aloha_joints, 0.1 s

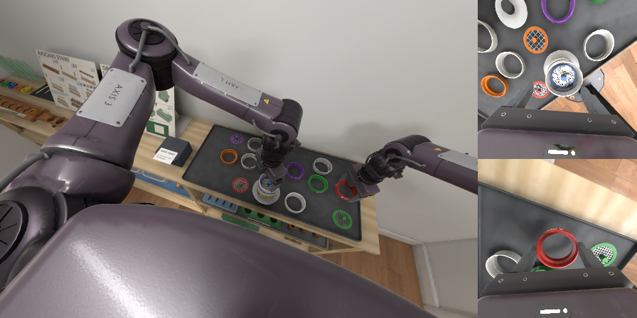R joints 93 47 -124 85 -59 5 14, 508 -312 44, 0 0 -100, -91 -42 0, 80. L joints 101 16 -112 107 -69 5 135, 399 19 139, 0 0 -100, -71 -71 0, 95. Torso joints 775. Base. Camera 122 20 672, 50 19 -84, 35 -94 0
[1.762, 0.272, -1.950, 1.863, -1.205, 0.082, 2.358, 0.86, 1.623, 0.819, -2.156, 1.480, -1.021, 0.079, 0.240, 0.73, 0.775, 0.000, 0.000, 0.000]

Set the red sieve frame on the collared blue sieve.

[1.777, 0.426, -1.977, 1.962, -1.204, 0.055, 2.294, 0.86, 1.672, 0.832, -2.127, 1.557, -1.086, 0.072, 0.291, 0.65, 0.775, 0.000, 0.000, 0.000]
